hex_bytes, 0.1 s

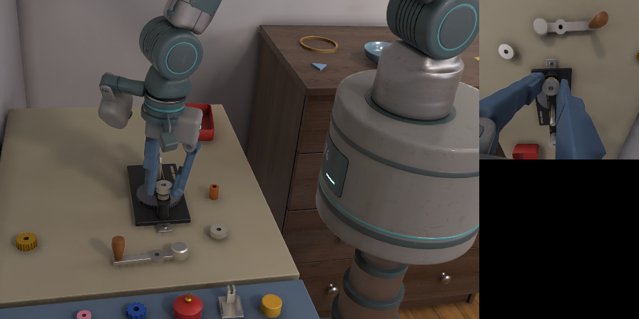R -85 580 838, -7 100 1, -100 -7 7, 27. Base. Camera 652, 5 52 85, 100 -10 0

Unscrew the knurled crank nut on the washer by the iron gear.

81F7FA7FF7FD83755EC95800800800
